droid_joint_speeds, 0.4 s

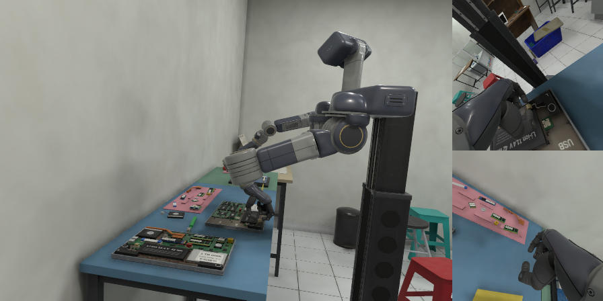R joints 95 103 -102 109 77 -42 36, 432 -428 152, 0 1 -100, 98 -20 0, 12, tips 18 28 106, 17 66 108, 6 43 74, -10 41 66, -21 39 60. L joints 13 69 -96 82 105 -94 -108, 310 17 24, 0 2 -100, 100 0 0, 7, tips 18 -31 106, 18 -63 108, 6 -43 74, -10 -40 66, -21 -39 59. Torso joints 603. Base. Camera 260 1132 404, 17 -98 -11, -98 -18 7

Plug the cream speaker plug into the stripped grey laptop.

[0.00, 0.00, 0.00, 0.00, 0.00, 0.00, 0.00, 0.87, 0.000, 0.000, 0.000, 0.000, 0.000, 0.000, 0.000, 0.000, 0.000, 0.000, 0.000, 0.000, 0.000, 0.000, 0.000, -0.01, 0.00, 0.00, -0.01, 0.00, -0.01, 0.00, 0.99, 0.000, -0.011, 0.001, 0.003, 0.014, 0.000, 0.000, 0.000, 0.000, 0.000, 0.000, 0.000, 0.000, 0.000, 0.000, 0.000, 0.000, 0.000, 0.000]
